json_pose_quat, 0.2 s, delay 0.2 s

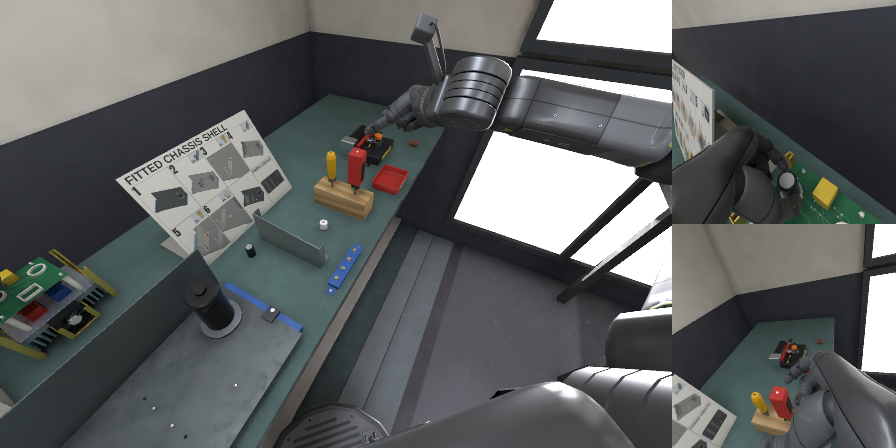R 537 -256 383, 55 54 -64, 70 -71 0, 47, tips 15 4 125, 15 89 125, 6 44 74, -10 40 66, -21 39 60. L 499 583 164, 39 14 -91, 33 -94 0, 19, tips 16 -23 124, 15 -70 125, 6 -44 69, -10 -41 61, -21 -39 56. Base. Head -16 47. Camera 59 -29 632, 66 -18 -73, -27 -96 -1
{"right": {"position": [0.537, -0.256, 0.383], "rotation": [0.162, -0.836, -0.345, -0.394], "gripper": 0.047, "thumb": [0.015, 0.004, 0.125], "index": [0.015, 0.089, 0.125], "middle": [0.006, 0.044, 0.074], "ring": [-0.010, 0.040, 0.066], "little": [-0.021, 0.039, 0.060]}, "left": {"position": [0.499, 0.583, 0.164], "rotation": [0.037, -0.964, -0.163, -0.206], "gripper": 0.019, "thumb": [0.016, -0.023, 0.124], "index": [0.015, -0.070, 0.125], "middle": [0.006, -0.044, 0.069], "ring": [-0.010, -0.041, 0.061], "little": [-0.021, -0.039, 0.056]}, "base": [0.000, 0.000, 0.000], "head": [-0.277, 0.823]}

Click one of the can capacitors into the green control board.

{"right": {"ring": [-0.010, 0.040, 0.065]}, "left": {"position": [0.501, 0.580, 0.187], "thumb": [0.015, -0.023, 0.124], "index": [0.015, -0.070, 0.126], "middle": [0.006, -0.044, 0.072], "ring": [-0.010, -0.039, 0.065], "little": [-0.021, -0.039, 0.059]}, "head": [-0.276, 0.822]}
